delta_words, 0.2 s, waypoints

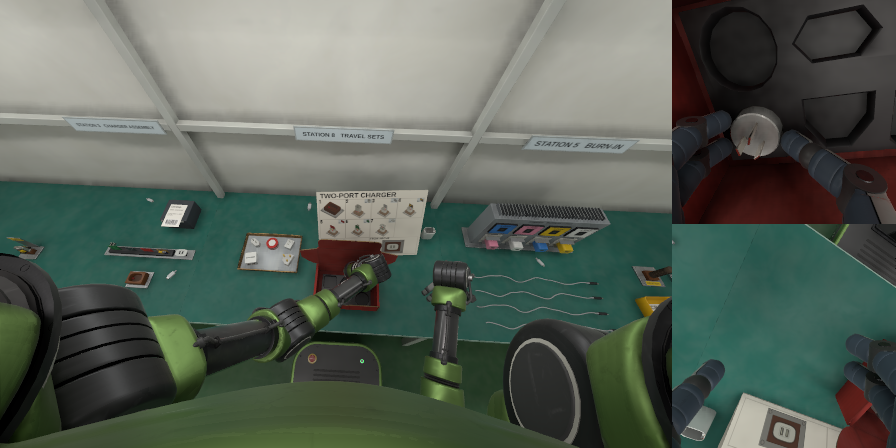R 347 831 243, 0 100 0, -85 0 -53, 94, tips 0 -56 145, 12 55 147, -12 55 147. L 84 977 311, 10 99 5, -95 8 31, 38, tips 0 6 145, 12 -49 147, -12 -48 147. Base. Camera 1014, 0 86 51, 100 0 0

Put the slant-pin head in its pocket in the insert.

R right 0 cw 1 close 1t500499500i500500500m500501500 L right 1 up 15 near 1 tipaway 0 open 4t500504500i500500500m500500500 B500499500
